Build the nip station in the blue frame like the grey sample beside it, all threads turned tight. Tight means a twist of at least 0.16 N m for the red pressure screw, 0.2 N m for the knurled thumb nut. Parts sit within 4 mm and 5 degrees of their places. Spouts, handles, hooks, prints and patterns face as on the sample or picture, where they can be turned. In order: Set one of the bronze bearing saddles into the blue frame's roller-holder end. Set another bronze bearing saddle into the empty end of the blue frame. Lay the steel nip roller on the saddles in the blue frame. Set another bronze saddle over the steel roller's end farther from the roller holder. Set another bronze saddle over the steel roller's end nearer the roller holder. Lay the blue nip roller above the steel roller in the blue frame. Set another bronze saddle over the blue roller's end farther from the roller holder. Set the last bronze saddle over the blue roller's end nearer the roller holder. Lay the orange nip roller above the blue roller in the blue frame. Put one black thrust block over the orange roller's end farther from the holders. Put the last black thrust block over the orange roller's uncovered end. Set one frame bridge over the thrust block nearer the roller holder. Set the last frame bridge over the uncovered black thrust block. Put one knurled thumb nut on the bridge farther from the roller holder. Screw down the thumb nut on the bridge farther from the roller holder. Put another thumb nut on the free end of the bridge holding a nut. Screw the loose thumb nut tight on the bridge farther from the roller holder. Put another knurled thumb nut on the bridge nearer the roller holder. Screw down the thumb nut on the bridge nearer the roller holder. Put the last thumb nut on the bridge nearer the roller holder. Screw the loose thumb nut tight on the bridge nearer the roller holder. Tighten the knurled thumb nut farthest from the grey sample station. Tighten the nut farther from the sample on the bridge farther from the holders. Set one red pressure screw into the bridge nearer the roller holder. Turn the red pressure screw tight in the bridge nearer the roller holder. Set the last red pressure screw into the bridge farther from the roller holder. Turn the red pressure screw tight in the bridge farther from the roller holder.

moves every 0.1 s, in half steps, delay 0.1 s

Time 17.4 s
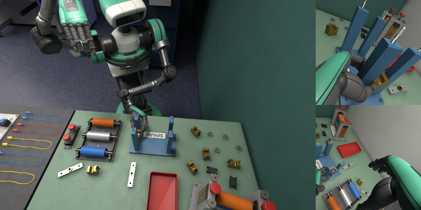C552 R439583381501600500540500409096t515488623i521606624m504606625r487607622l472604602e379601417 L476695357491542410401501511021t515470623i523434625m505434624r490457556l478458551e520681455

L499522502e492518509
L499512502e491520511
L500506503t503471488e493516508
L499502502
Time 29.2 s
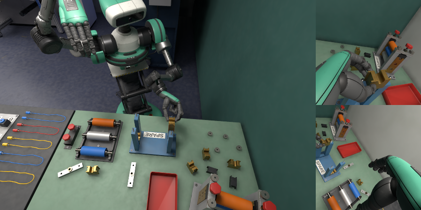C552 R439583382501600500540500409096t515488623i521606624m504606625r487607622l472604602e379601417 L518662354493550413400502509021t515470624i524434625m506433625r490457556l478458551e530684461

L498574499e506526524
L499588502
L499596502
L499596502
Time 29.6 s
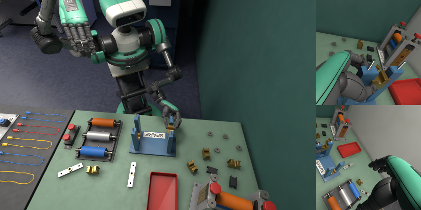C552 R439583381501600500540500409096t515488623i521606624m504606625r487607622l472604602e379601417 L518679353493550414400501509021t515470624i523434625m506434625r490457556l478458551e530689465

L499586502e499524526
L499572502e500516518
L499550502e498512511
L499532502
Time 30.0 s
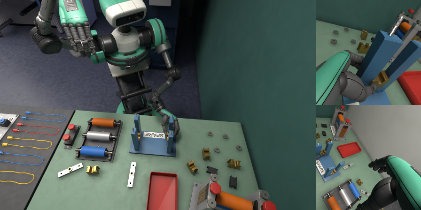C552 R439583381501600500540500409096t515488623i521606624m504606625r487607622l472604602e379601417 L518695353493550414400502509021t515470624i523434625m506434625r490457556l478458551e530695471

L499516502
L499510502
L499506502
hold
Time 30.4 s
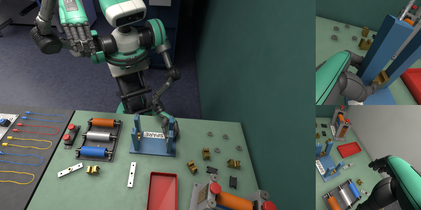C552 R439583381501600500540500409096t515488623i521606624m504606625r487607622l472604602e379601417 L518701353493550414400502509021t516470624i523434625m506434625r490457556l478458551e529697472

hold
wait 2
Ri501500500r500495501
Rm501500500r500472499l501485506
Ri502500500m502500500r501440477l505454502
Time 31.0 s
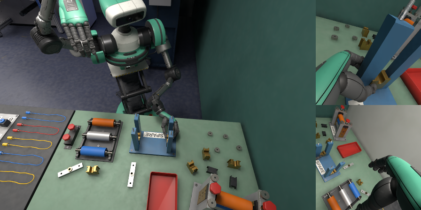C552 R439583382501600500540500409096t515488623i521606624m504606625r487606622l472604602e379601417 L518701353493550414400502509021t516469624i524434625m506434625r490457556l478458551e529697472

Rr502442452l507437477
Rr505466447l506453454 Lt503470488i497518494m500513495
Rr503492468l504481457
Rr500499492l500499479
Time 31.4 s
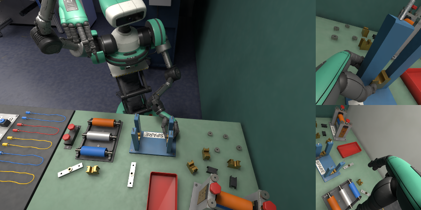C552 R439583382501600500540500409096t515488623i523606624m506606625r490540578l478539583e379601417 L518701353493550414400502509021t516469624i523434625m506433625r490457556l478458551e529697472

Rr500500498l501500496
Rr499501498l501501498 L500498500
hold
Rl500501498
hold
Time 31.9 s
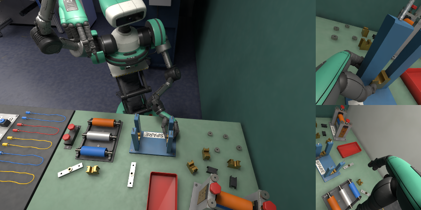C552 R439583381501600500540500409096t515488623i523606624m506606625r490540567l479539560e379601417 L518701353493550414400502509021t516469624i522433625m507433625r490457556l478458551e529697472

L499500502t502478492i499513496m499510497
Lt500494498i500504499m500503499
Lt500501500i500499500m500499500
L500500500t500501500i500499500m500499500
Lt500502500i499498500m500498500
Lt500502500i499498500m500498500
Lt500508500i500494500m500494500r500501502l500501501
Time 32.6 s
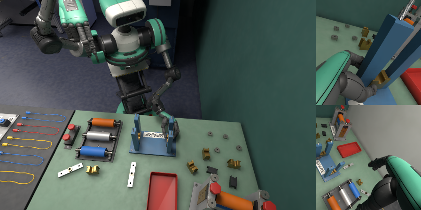C552 R439583382501600500540500409096t515488623i523606624m506606625r490540566l479539560e379601417 L518701353493550414400502509026t516472624i522431625m507431625r490457556l478458551e529697472

Li501495500l500501504
Li501498500m500498500r500502506l501502506
Lr500501504
L500498503t499500500l500500502
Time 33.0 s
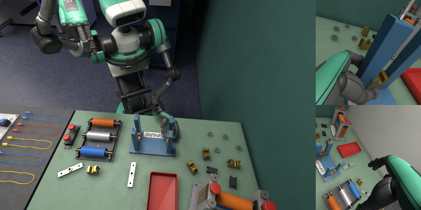C552 R439583382501600500540500409096t515488623i523606624m506606625r490540566l479539560e379601417 L518701353493550414400502509038t516479624i523426625m507426625r490459560l478460555e529697472

L501494508r500500502l500500502
L503486515r500500502l501501502
L504470530r500500502l501501503
L505454544r500500502
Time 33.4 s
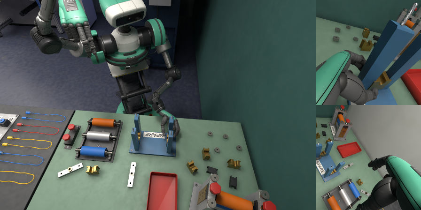C552 R439583381501600500540500409096t515488623i523606624m506606625r490540566l479539560e379601417 L518699356493550414400501509037t515479624i523427625m507427625r490459563l479461558e530697473

L508446555r500500502
L513450561e533500529
L524478561r500501501
L532506552
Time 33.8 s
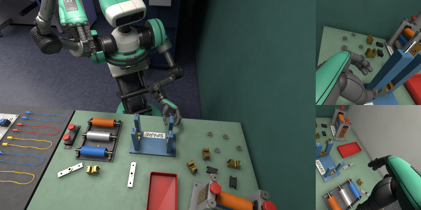C552 R438583382501600500540500409096t515488623i523606624m506606625r490540566l479539560e379601417 L521689368493550414400502509037t515479624i523427625m507427625r490459565l479461560e536698479

L525516535
L516510519
L506504508
hold
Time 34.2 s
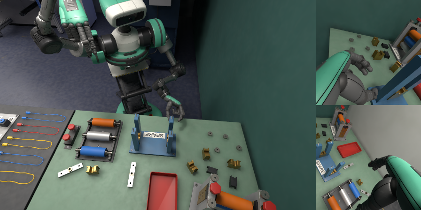C552 R439583382501600500540500409096t515488623i523606624m506606625r490540566l479539560e379601417 L525691374493550414400502509037t515479624i523427625m507427625r490460566l479461560e540700487

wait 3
R503500500501500498500
R508502499502500494500
R516502500503500487500
R526502501506500481500e493506499
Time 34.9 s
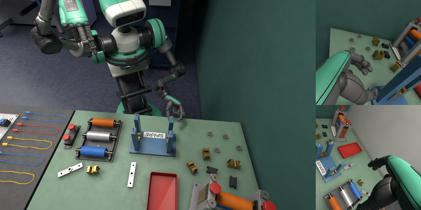C552 R439583381503600501540500408096t515488623i523606624m506606625r490540566l479539560e379601417 L525691375493550414400502509037t515479624i523427625m507427625r490460566l479461560e541700488

R533502502508500475500e489506501
R541500504511498469500e489508498
R547498506516500463500e488512495
R552496510522500456500e487512494
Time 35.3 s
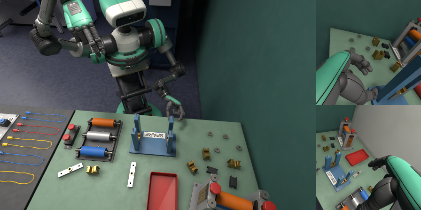C552 R447584382520598507541498409096t515488623i523606624m506606625r490540566l479539560e377603416 L525691375493550414400502509037t515479624i523427625m507427625r490460566l479461560e541700488

R555492516529502451500e484516494
R557484520536502446500e481518494
R557472523545504441500e480520496
R553462524556504438500e480522496
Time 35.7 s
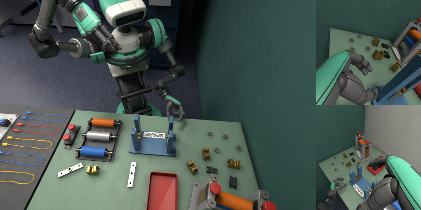C552 R461581386552581526540503408096t515488623i523606624m506606625r490540566l479539560e374606415 L525691375493550414400502509037t515479624i523427625m507427625r490460566l479461560e541700488

R544452522566504436500e477526496
R532440517576504433500e474528496
R519430509586504431500e473528498
R504424493597504430500e472530499
